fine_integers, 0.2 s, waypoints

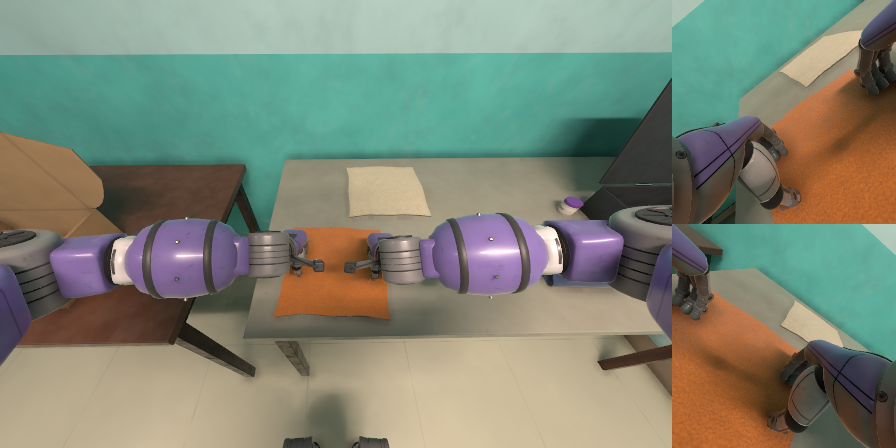R 463 -94 18, 1 0 -100, 100 -5 1, 50, tips 15 15 124, 21 79 125, 4 79 125, -13 79 122. L 472 91 18, 1 0 -100, -100 5 -1, 50, tips 15 -15 124, 21 -79 125, 4 -79 125, -13 -80 122. Base. Head 0 49. Camera 161 0 521, 66 0 -75, 0 -100 0
46277,-9446,1786,22693,21689,115,4961,1507,1451,12444,2090,7890,12529,369,7933,12504,-1254,7950,12191,47178,9144,1758,-21632,22691,-74,4967,1494,-1463,12421,2096,-7919,12527,405,-7941,12539,-1256,-7960,12202,0,0,0,12,8517

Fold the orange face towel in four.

46286,-9447,1500,22694,21697,120,4953,1516,1478,12410,2088,7886,12512,371,7936,12501,-1252,7880,12192,47194,9156,1497,-21642,22689,-93,4973,1502,-1442,12422,2094,-7934,12528,413,-7895,12536,-1255,-7975,12205,1,-6,0,17,8514
